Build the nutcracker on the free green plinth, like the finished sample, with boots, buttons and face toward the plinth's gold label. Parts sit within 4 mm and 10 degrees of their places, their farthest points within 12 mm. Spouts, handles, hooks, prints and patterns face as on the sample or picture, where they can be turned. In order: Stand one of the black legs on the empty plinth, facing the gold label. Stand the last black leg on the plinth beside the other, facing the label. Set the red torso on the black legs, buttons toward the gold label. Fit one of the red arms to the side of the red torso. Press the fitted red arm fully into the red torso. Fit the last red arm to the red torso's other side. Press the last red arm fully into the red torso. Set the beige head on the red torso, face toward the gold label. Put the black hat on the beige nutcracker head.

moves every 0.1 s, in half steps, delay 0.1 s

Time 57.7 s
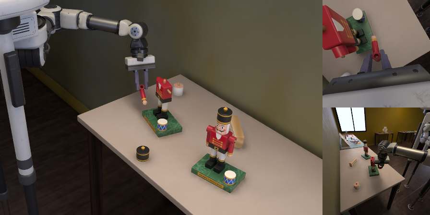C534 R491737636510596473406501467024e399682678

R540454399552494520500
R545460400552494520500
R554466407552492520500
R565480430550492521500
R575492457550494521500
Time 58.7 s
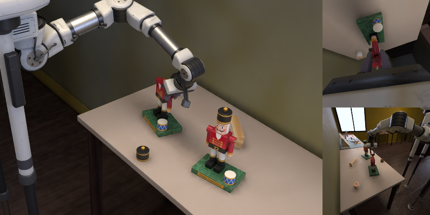C534 R518727608474581553410500456024e469653635

hold
hold
hold
R501502502
R500504504501500502500
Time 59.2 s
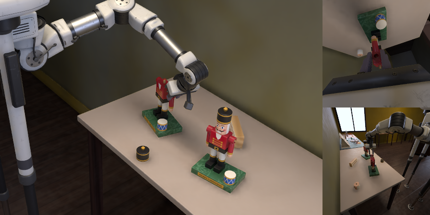C534 R520728611473579556410501456024e470653634

R498504508
R496502509
R496500512500502500500
R494500513
R495500510
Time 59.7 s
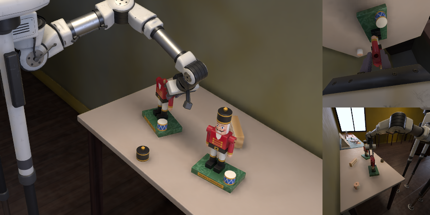C534 R519729613473578556410500457024e470653635

R499500505
R502500499
R503502493
R504502491
R505502492
